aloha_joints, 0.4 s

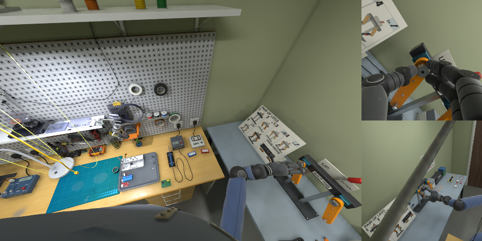R joints -8 -6 1 116 61 -7 16, 617 -512 274, 47 -88 -6, -48 -31 82, 15, tips 0 -20 177, 15 17 177, -15 18 178. Torso joints 903. Base. Camera 130 22 959, 65 22 -73, 32 -95 0
[-0.132, -0.106, 0.012, 2.023, 1.062, -0.122, 0.275, 0.10, 0.000, -0.020, 0.177, 0.015, 0.017, 0.177, -0.015, 0.018, 0.178, 0.903, 0.000, 0.000, 0.000]

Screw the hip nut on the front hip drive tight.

[-0.132, -0.107, 0.011, 2.028, 1.061, -0.125, 0.995, 0.00, 0.000, -0.011, 0.173, 0.015, 0.015, 0.176, -0.015, 0.014, 0.177, 0.903, 0.000, 0.000, 0.000]
